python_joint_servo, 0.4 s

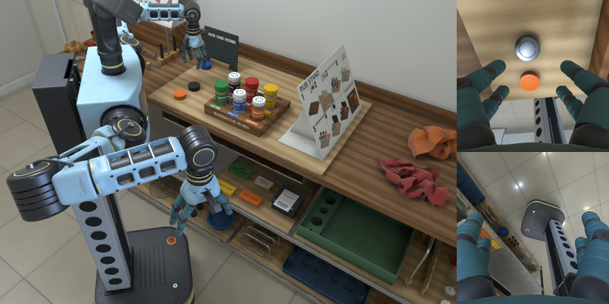R joints 63 129 -46 134 -62 93 -6, 241 -420 254, 0 0 -100, -95 -31 0, 112, tips 19 -66 131, 19 66 131, -19 66 131, -19 -66 131. L joints 70 107 -70 111 -84 89 -47, 327 505 156, -1 -1 -100, 61 -79 1, 64, tips 18 40 131, 19 -40 131, -19 -40 130, -19 40 131. Torso joints 724. Base. Camera 190 -976 966, 15 72 -67, 98 -18 2
right.servo_j([1.096, 2.253, -0.800, 2.339, -1.089, 1.631, -0.102])
right.gripper.move(0.112)
right.move_thumb(0.019, -0.066, 0.131)
right.move_index(0.019, 0.066, 0.131)
right.move_middle(-0.019, 0.066, 0.131)
right.move_ring(-0.019, -0.066, 0.131)
left.servo_j([1.214, 1.864, -1.215, 1.935, -1.459, 1.552, -0.824])
left.gripper.move(0.064)
left.move_thumb(0.018, 0.040, 0.131)
left.move_index(0.019, -0.040, 0.131)
left.move_middle(-0.019, -0.040, 0.130)
left.move_ring(-0.019, 0.040, 0.131)
torso.move(0.724)
base.move(0.000, 0.000, 0.000)

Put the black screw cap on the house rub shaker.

right.servo_j([1.096, 2.253, -0.799, 2.339, -1.089, 1.631, -0.102])
left.servo_j([1.114, 1.845, -1.416, 1.907, -1.548, 1.256, -0.081])
left.move_thumb(0.019, 0.040, 0.131)
left.move_ring(-0.019, 0.039, 0.131)
